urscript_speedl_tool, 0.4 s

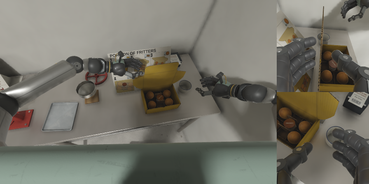R 358 570 374, -46 66 59, 70 -13 70, 34, tips 0 -27 145, 23 24 146, 0 24 146, -23 24 146. L 3 501 440, 93 32 18, 19 1 -98, 27, tips 0 25 145, 23 -20 146, 0 -20 146, -23 -20 146. Base. Camera 1616, 0 86 51, 100 0 0

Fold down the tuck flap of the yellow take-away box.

speedl(in_tool([0.000, 0.000, 0.000, 0.00, 0.00, 0.00]), a=5) # right
rq_move(210) # right
set_thumb([0.000, 0.009, 0.001]) # right
set_index([0.000, -0.010, 0.000]) # right
set_middle([0.000, -0.010, 0.000]) # right
set_ring([0.000, -0.010, 0.000]) # right
speedl(in_tool([-0.002, -0.011, 0.072, -0.01, 0.01, -0.04]), a=5) # left
rq_move(210) # left
set_thumb([0.000, -0.008, 0.000]) # left
set_index([0.000, 0.006, 0.000]) # left
set_middle([0.000, 0.007, 0.000]) # left
set_ring([0.000, 0.007, 0.000]) # left
set_base([0.000, 0.000, 0.000])
